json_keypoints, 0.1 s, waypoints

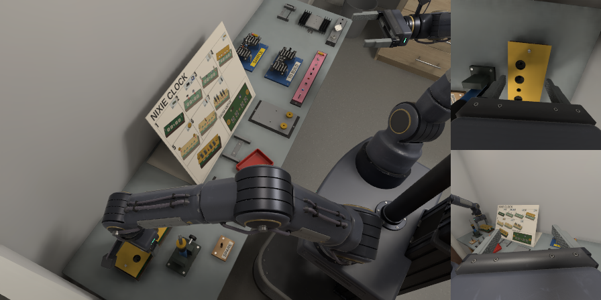R 326 -315 1110, 76 65 -7, 64 -76 -5, 110. L 477 498 855, 0 0 -100, 99 17 0, 84. Camera 183 595 1759, 27 -44 -86, -80 -60 5
{"right": {"points": [234.6, -392.0, 1118.7, 284.1, -265.0, 1113.3, 367.8, -364.3, 1107.1]}, "left": {"points": [476.7, 497.8, 974.7, 527.9, 506.6, 854.7, 425.2, 488.6, 854.8]}}

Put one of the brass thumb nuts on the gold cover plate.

{"right": {"points": [233.7, -393.0, 1118.6, 283.4, -266.0, 1113.3, 366.9, -365.4, 1107.2]}, "left": {"points": [477.0, 497.3, 986.7, 528.4, 505.5, 866.7, 425.5, 489.0, 866.7]}}
